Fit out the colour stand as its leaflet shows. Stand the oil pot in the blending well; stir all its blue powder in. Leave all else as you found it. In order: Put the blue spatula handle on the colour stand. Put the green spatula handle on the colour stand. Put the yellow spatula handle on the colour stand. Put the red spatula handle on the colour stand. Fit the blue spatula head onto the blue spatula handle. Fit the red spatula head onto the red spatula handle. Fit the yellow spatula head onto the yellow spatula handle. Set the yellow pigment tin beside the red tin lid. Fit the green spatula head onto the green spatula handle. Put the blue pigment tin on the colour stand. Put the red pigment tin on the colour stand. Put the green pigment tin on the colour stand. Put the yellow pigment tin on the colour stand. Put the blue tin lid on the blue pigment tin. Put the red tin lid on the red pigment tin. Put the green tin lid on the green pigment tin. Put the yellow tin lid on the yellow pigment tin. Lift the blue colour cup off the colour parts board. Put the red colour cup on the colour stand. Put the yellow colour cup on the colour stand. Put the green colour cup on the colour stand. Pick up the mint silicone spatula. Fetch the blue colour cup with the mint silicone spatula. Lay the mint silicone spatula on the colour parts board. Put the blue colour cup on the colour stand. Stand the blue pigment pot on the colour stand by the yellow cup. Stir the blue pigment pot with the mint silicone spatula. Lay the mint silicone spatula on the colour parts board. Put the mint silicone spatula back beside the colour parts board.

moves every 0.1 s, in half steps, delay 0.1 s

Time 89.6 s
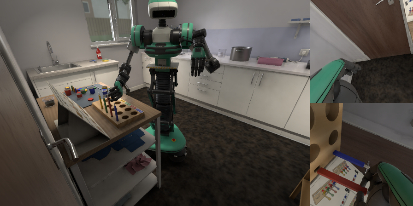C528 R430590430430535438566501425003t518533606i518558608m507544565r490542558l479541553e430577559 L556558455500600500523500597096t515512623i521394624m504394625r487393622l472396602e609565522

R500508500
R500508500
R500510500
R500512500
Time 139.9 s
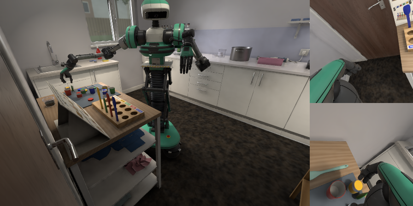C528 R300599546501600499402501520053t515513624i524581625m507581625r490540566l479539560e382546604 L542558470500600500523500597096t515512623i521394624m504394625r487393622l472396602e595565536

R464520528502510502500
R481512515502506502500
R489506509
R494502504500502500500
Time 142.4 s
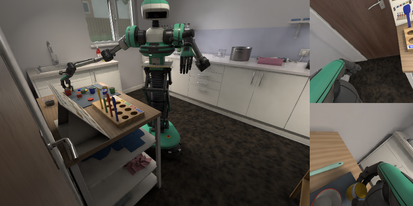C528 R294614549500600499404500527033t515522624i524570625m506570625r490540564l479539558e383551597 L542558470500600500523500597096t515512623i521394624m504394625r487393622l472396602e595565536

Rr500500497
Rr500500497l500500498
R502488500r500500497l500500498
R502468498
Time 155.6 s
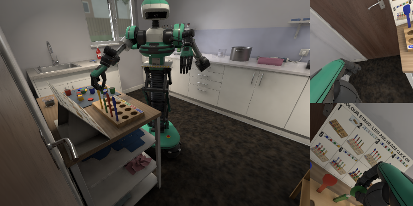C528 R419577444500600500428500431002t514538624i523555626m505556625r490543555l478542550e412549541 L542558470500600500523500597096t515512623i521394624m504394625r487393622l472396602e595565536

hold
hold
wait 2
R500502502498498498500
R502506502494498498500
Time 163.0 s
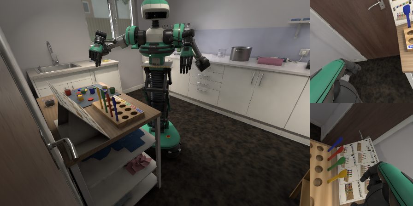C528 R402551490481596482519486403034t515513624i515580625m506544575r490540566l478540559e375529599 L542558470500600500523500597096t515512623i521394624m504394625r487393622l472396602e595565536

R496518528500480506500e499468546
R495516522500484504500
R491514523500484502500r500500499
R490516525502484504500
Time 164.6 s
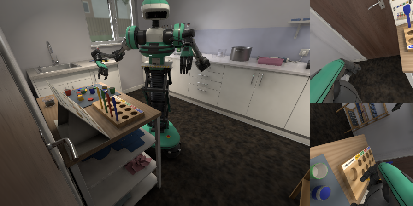C528 R389590527480590461588500453034t515513624i515580625m506544575r490540566l478540559e401558633 L542558470500600500523500597096t515512623i521394624m504394625r487393622l472396602e595565536

R495568514502500500500
R498544506
R500524502
R500512500
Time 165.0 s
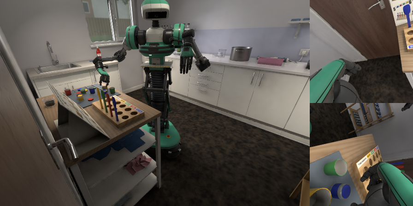C528 R388602530480590461588500453034t515513624i515580625m506544575r490540566l478540559e404559634 L542558470500600500523500597096t515512623i521394624m504394625r487393622l472396602e595565536

R500504500
R500502500
hold
hold
hold
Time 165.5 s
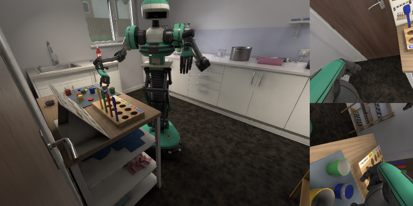C528 R388604530480590461588500453034t515513624i515580625m506544575r490540566l478540559e404559634 L542558470500600500523500597096t515512623i521394624m504394625r487393622l472396602e595565536

R498512498
R496526496
R498536496
R498536498
R500530500
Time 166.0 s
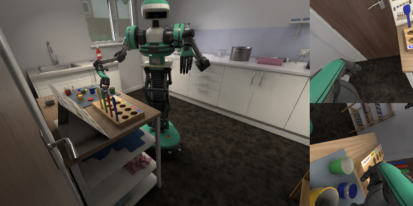C528 R387609529480590461588500453034t515513624i515580625m506544575r490540566l478540559e404561633 L542558470500600500523500597096t515512623i521394624m504394625r487393622l472396602e595565536

R500522500t500503500i500497500
R500516500t500509500i500492500
R500510500t500512500i500488500
Rt500511500i500488500
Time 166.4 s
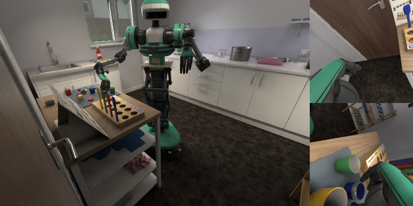C528 R387614529480590461588500453027t515517624i515576625m506544575r490540566l478540559e405561632 L542558470500600500523500597096t515512623i521394624m504394625r487393622l472396602e595565536

Rt501500500i500499500
Rt501506498i501493498m500500498r500500499l501500499
Rt501515496i502485496m500500497r500500497l501500497
Rt501520495i502481495
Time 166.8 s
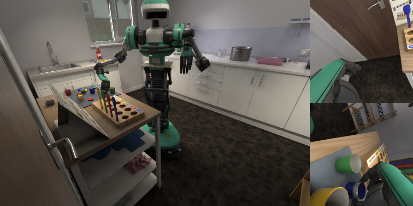C528 R387614529480590461588500453022t515520624i515571625m506544574r490540565l479540559e405562632 L542558470500600500523500597096t515512623i521394624m504394625r487393622l472396602e595565536

Rm500500497r500500497
Rt502521495i503479494m500500497r500500497l500500498
Rm500500497l500500498
Rm500500497r500500497l500501498
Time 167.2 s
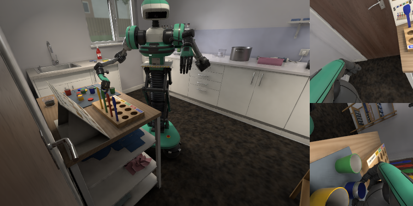C528 R387614529480590461588500453020t515522624i515570625m506544570r490540562l479540555e405562632 L542558470500600500523500597096t515512623i521394624m504394625r487393622l472396602e595565536

R502488498t501521495m500500497r500500497l500501498
R506470494500502500500
R516456475m500500497r500501498l500501498
R533452450500504500500
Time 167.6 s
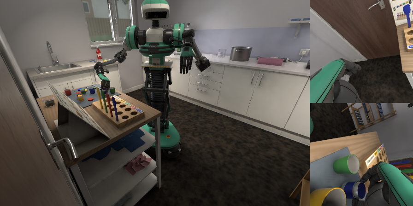C528 R388610528479590461588500452020t515522624i516570625m506544567r490540559l479541553e404561632 L542558470500600500523500597096t515512623i521394624m504394625r487393622l472396602e595565536

R547456427500506500500m500500497r500501498l500501498
R556466412500506500500
R560478404500506500500
R562484402500506500500t502521495m500501499r499502499
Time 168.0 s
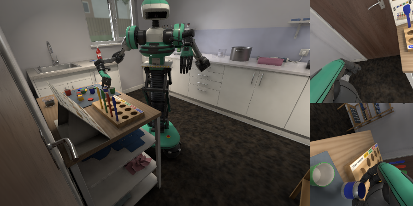C528 R398602513478590463586500450020t515522624i516570625m506544563r490541557l478542551e397562620 L542558470500600500523500597096t515512623i521394624m504394625r487393622l472396602e595565536

R562488404498506500500
R564492404498506500500e502530406
R564496402498506500500e518536401
R564498400498506500500e527536398
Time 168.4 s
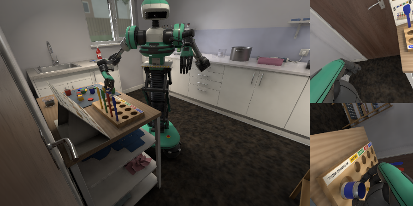C528 R410601494476590464584501446020t515522624i516570625m506545563r490543556l478542551e396567601 L542558470500600500523500597096t515512623i521394624m504394625r487393622l472396602e595565536

R564498400498506500500e535532397
R564500402498506500500
R566500401498506500500
R566502401498506500500
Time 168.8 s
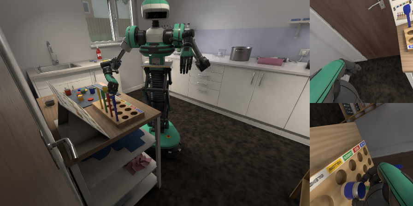C528 R423600474475590465582501443020t515522624i516570625m506545563r490543556l478542551e404572581 L542558470500600500523500597096t515512623i521394624m504394625r487393622l472396602e595565536

R566502399498506500500
R564504400498506500500
R564504402
R566504401498504500500
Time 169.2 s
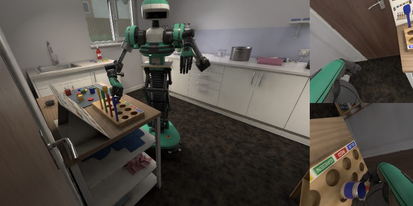C528 R436601454473590466579501439020t515522624i516570625m506545563r490543556l478542551e415571561 L542558470500600500523500597096t515512623i521394624m504394625r487393622l472396602e595565536

R564504404498506500500
R562508408498506498500e555456416
R551510422498504500500e544454431
R536510445498502500500
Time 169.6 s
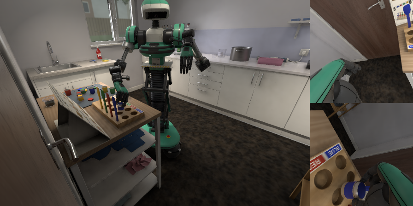C528 R448602435472590467577500436020t515522624i516570625m506545563r490543556l478542551e426563544 L542558470500600500523500597096t515512623i521394624m504394625r487393622l472396602e595565536

R524510468
R513506483
R507502491
R504500496500502500500
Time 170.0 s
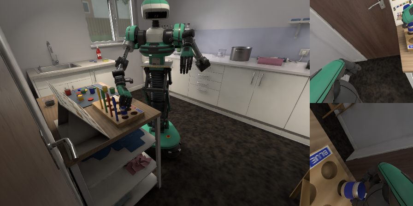C528 R453604428472590467577500436020t515522624i516570625m506545563r490543556l478542551e430559540 L542558470500600500523500597096t515512623i521394624m504394625r487393622l472396602e595565536

R502500498500502500500
hold
R500500500
hold
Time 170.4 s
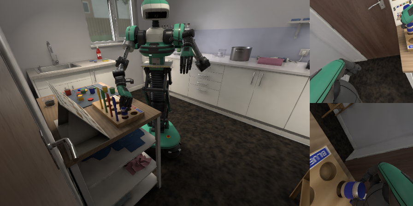C528 R453604428472590467576500435020t515522624i516570625m506545563r490543556l478542551e431559540 L542558470500600500523500597096t515512623i521394624m504394625r487393622l472396602e595565536

hold
R500500500500500498500
R500504500502500496500
R500508500502500494500
R500510498502500496500
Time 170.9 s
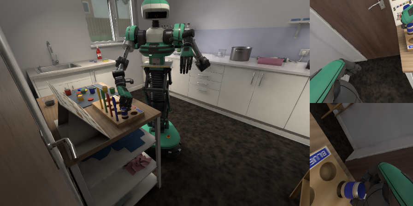C528 R453605428473591467576499435020t515522624i516570625m506545563r490543556l478542551e431559539 L542558470500600500523500597096t515512623i521394624m504394625r487393622l472396602e595565536

R500512500
R500510500
R500512502
R500512500
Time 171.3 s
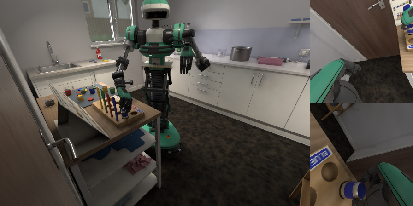C528 R453607428474591468576499435020t515522624i516570625m506545563r490543556l478542551e431559539 L542558470500600500523500597096t515512623i521394624m504394625r487393622l472396602e595565536

R500512500
R500510500
R500510500
R500512500
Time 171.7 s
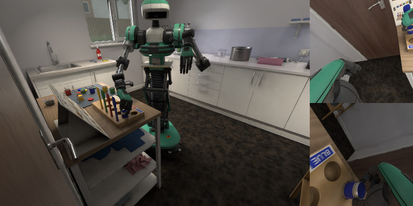C528 R453610428474591468576499435020t515522624i516570625m506545563r490543556l478542551e432559539 L542558470500600500523500597096t515512623i521394624m504394625r487393622l472396602e595565536

R500512500
R500512502
R500510502
R500510500
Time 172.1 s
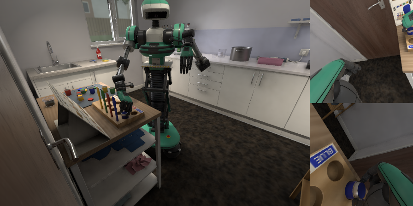C528 R453612428474591468576499435020t515522624i516570625m506545563r490543556l478542551e433559539 L542558470500600500523500597096t515512623i521394624m504394625r487393622l472396602e595565536

R500510500
R500512500
R500512502
R500498500
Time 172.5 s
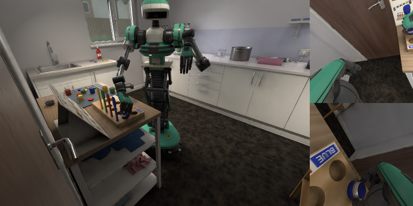C528 R453614428474591467576498435020t514522624i515570625m506545563r490543556l478542551e433559539 L542558470500600500523500597096t515512623i521394624m504394625r487393622l472396602e595565536

hold
hold
hold
R500500502
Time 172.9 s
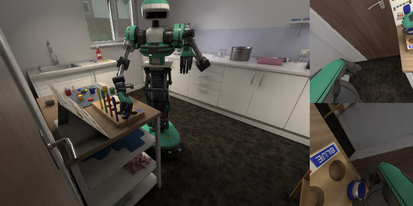C528 R453613427474591468576499435020t515522624i516570625m506545563r490543556l478542551e433559539 L542558470500600500523500597096t515512623i521394624m504394625r487393622l472396602e595565536

hold
Rt502517496i502483496
R500502500t501506499i501494499
Rt500499500i500501500
R500504500t500499500i500501500
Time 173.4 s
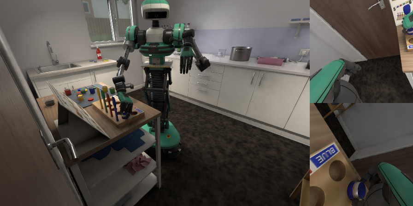C528 R453614428474591468576498435022t515521624i516571625m506545563r490543556l478542551e433559539 L542558470500600500523500597096t515512623i521394624m504394625r487393622l472396602e595565536

R500500500t500498500i500502500
R498482502t500498500i500502500
R496460506
R480458533t500493500i500507500m500499504r500498502l500499501
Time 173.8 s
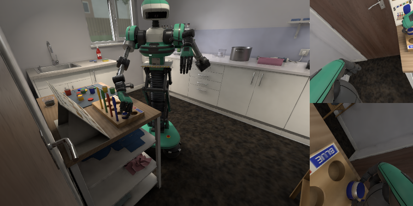C528 R453610428474591468576499435025t515519624i516574625m506545563r490543556l478542551e432560540 L542558470500600500523500597096t515512623i521394624m504394625r487393622l472396602e595565536

R464468564m500499506r500498506l500499503e436536558
R450484589500506502500m500500507r500500505l500499503
R446488596500514502500m500500506r500499504l501498506
R442496598502518500500m500500505r500500502l501499503
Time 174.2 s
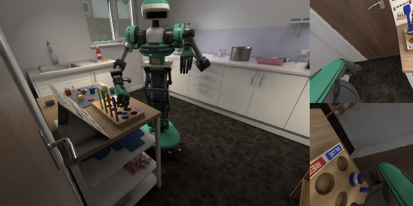C528 R444606443472591468573499432034t515513624i516580625m506544570r490541561l478540555e419568554 L542558470500600500523500597096t515512623i521394624m504394625r487393622l472396602e595565537

R440496596502520500500m500500504r500500502l500500503
R434498593502520502500r500500502l500500502
R430496589502520502500r500500502l501499502
R423496585502520500500r500500502l501499502
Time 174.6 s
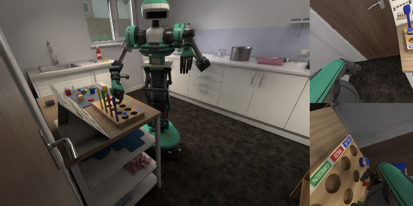C528 R431605462468591473564499423035t515512624i516580625m506544574r490541564l478539558e408572572 L542558470500600500523500597096t515512623i521394624m504394625r487393622l472396602e595565537

R421496583500520500500r500500502
R417496580500520502500
R415496578502520502500
R413494574502520502500e467480578
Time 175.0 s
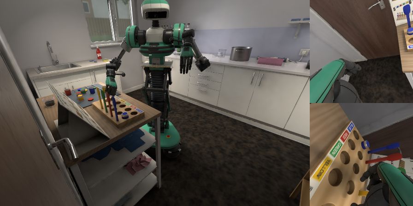C528 R414604478464591477552499415035t515512624i516580625m506544574r490541566l479539559e399570590 L542558470500600500523500597096t515512623i521394624m504394625r487393622l472396602e595565537

R413494572500520502500
R410496570500520500500
R408494568502520500500
R406496564502520502500
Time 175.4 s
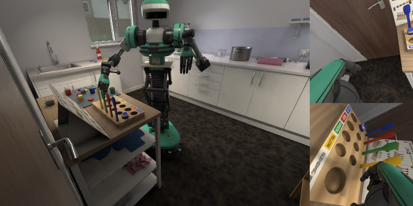C528 R396603492462591482540499408035t515512624i516580625m506544574r490541566l479539559e394564605 L542558470500600500523500597096t515512623i521394624m504394625r487393622l472396602e595565536

R408494562500520502500e490470561
R406496560500520502500e498474554
R403494556500520502500e499478546
R399494551502520502500e498480536
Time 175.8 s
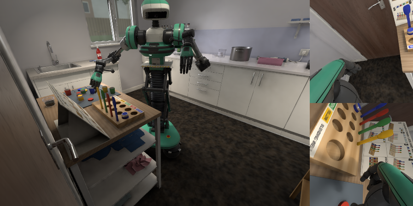C528 R376602505459590488527499404035t515512624i516580625m506544574r490541566l479539559e392558617 L542558470500600500523500597096t515512623i521394624m504394625r487393622l472396602e595565536

R397494547502518502500e498484526
R392494537500520502500
R392496529500520502500
R393496523500520500500
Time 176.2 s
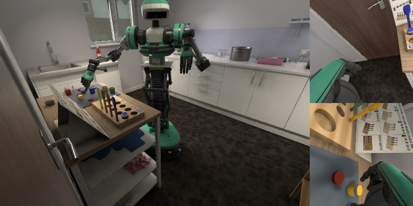C528 R355601513457590494514500401035t515512624i516580625m506544574r490541566l479539559e391555620 L542558470500600500523500597096t515512623i521394624m504394625r487393622l472396602e595565536

R401498519500518502500
R425506513500512502500
R450510507500506502500
R472510506500504500500
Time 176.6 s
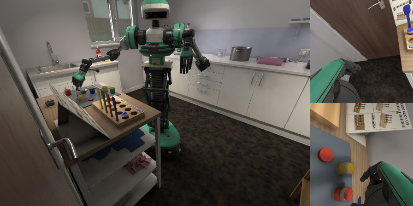C528 R339602516456590498505500400035t515512624i516580625m506544574r490541566l479539559e389553618 L542558470500600500523500597096t515512623i521394624m504394625r487393622l472396602e595565536

R486506503
R494504500
hold
R498500500
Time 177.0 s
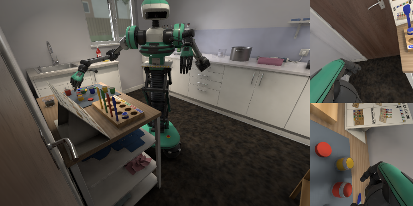C528 R337603516456590498504500400035t515512624i516580625m506544574r490541566l479539559e389553617 L542558470500600500523500597096t515512623i521394624m504394625r487393622l472396602e595565536

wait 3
R502514500
R504528500502500500500
R504538500
R502538500
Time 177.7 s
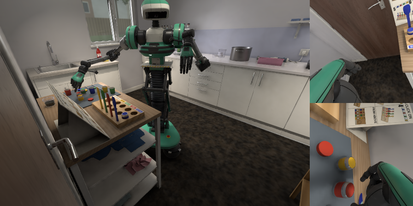C528 R337607516456590499504501400035t515512624i516580625m506544574r490541566l479539559e389555616 L542558470500600500523500597096t515512623i521394624m504394625r487393622l472396602e595565536

R500532500
R500526500t500503500i499497500
R500516500t500509500i499492500
R500510502t500512500i499488500
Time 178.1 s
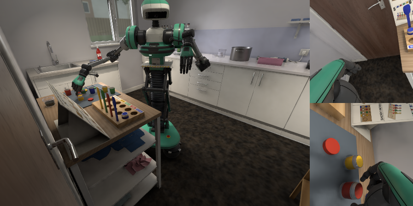C528 R337613516456590499504501400033t515514624i515579625m506544574r490541566l479539559e390556615 L542558470500600500523500597096t515512623i521394624m504394625r487393622l472396602e595565536

Rt500511500i500488500
R500500500t500509500i500495500
Rt501504499i502493498
Rt502512497i503485496m500500497r500500497l500500498
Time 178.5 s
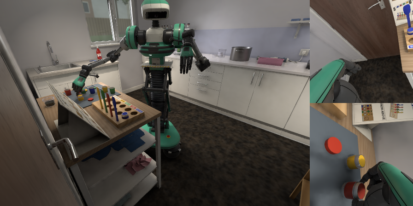C528 R337614516456590499504501400021t514521625i514572626m506544574r490541566l479539559e390556615 L542558470500600500523500597096t515512623i521394624m504394625r487393622l472396602e595565536

Rt502519494i503478493l501500497
Rt502520495i502480495m500500497
Rt502522494i502479494m500500497r500500497l501501497
Rt502521495m500500497
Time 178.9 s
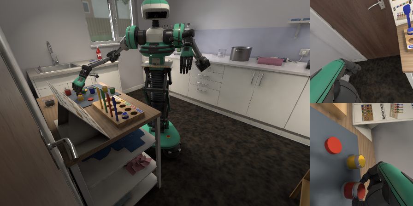C528 R337614516456590499504501400020t515522624i515570625m506544571r490541563l479539557e390556615 L542558470500600500523500597096t515512623i521394624m504394625r487393622l472396602e595565536

Ri503479494m500500497r500500497l500500498
R502490500500498500500m500500497r500501497l500500498
R504470498500494500500
R512444493500486502500m500500497r500501497l500501498
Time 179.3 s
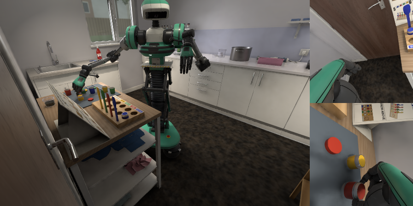C528 R337613516457590498505501400020t515522624i514569625m507544567r490541559l479539554e390555616 L542558470500600500523500597096t515512623i521394624m504394625r487393622l472396602e595565536

R525424486500478500500
R546420475500472500500
R568428463500468500500m500501498r500501498l500501499
R583444454500466500500
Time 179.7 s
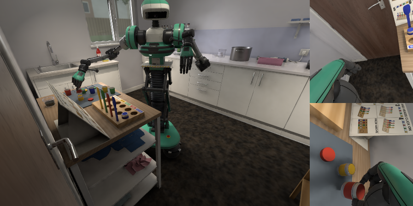C528 R344598512456590491520501402019t515522624i515569625m507544564r490542557l479540552e386549617 L542558470500600500523500597096t515512623i521394624m504394625r487393622l472396602e595565536

R591460448500466498500
R595474446502466498500
R597482446500466500500
R599488445500466500500
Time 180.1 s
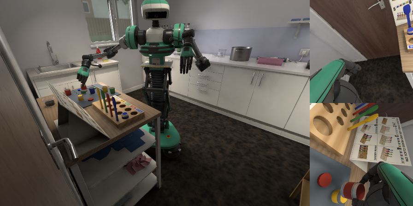C528 R362591502460590482543501410019t515522624i515568625m507545563r490542556l478541551e383546612 L542558470500600500523500597096t515512623i521394624m504394625r487393622l472396602e595565536

R598494443500468498500
R597500444500468498500
R597504444500466498500
R598508443500466498500
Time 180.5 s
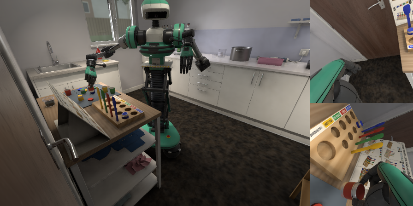C528 R382590490465590474562501422019t515523624i515568625m507545563r490542556l478541551e382547602 L542558470500600500523500597096t515512623i521394624m504394625r487393622l472396602e595565536

R596508442500466500500
R596510442498466500500
R596510440498466498500
R596512440500466498500
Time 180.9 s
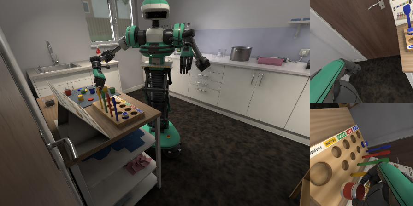C528 R402592478472590466579501439018t515523624i515568625m507545563r490542556l478541551e386555588 L542558470500600500523500597096t515512623i521394624m504394625r487393622l472396602e595565536

R594512440500466500500
R592514438500466500500
R590516436500468498500
R588516432500472498500
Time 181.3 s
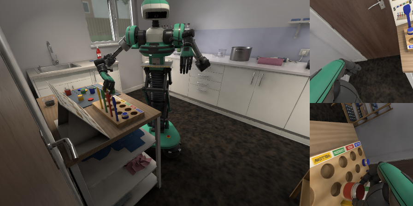C528 R422595466481590461591501459018t515523624i515568625m507545563r490542556l478541551e395560571 L542558470500600500523500597096t515512623i521394624m504394625r487393622l472396602e595565536

R586518430498478500500
R577520425498486500500
R563526422
R540526431
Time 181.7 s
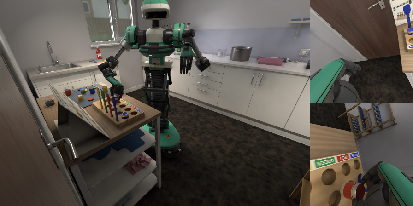C528 R439599451487590458596501473019t515523624i515568625m507545563r490542556l478541551e407561554 L542558470500600500523500597096t515512623i521394624m504394625r487393622l472396602e595565536

R515522449
R496516468
R491510483
R493504492
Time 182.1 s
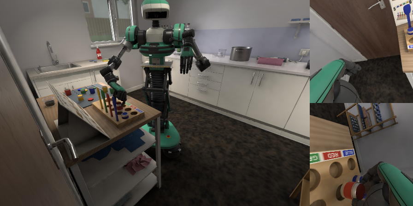C528 R442603441487590458596501473020t515522624i515569625m507545563r490542556l478541551e414559547 L542558470500600500523500597096t515512623i521394624m504394625r487393622l472396602e595565536

R496500496
hold
hold
hold
